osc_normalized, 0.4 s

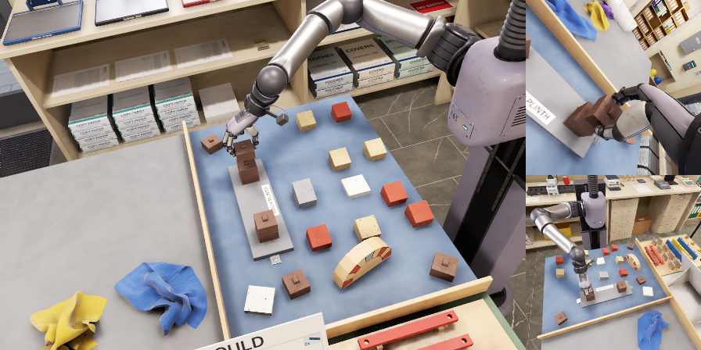R 624 -164 122, 0 0 -100, 100 1 0, 43, tips 13 11 104, 20 66 105, 5 67 105, -9 36 47. Base. Camera 699 637 868, -10 -68 -73, -96 25 -10

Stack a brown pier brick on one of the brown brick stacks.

[0.000, 0.003, -0.015, 0.000, 0.000, 0.000, 0.31, 0.000, 0.000, 0.000, 0.000, 0.000, 0.000, 0.000, 0.000, 0.000, 0.000, 0.006, 0.001, 0.000, 0.000, 0.000]
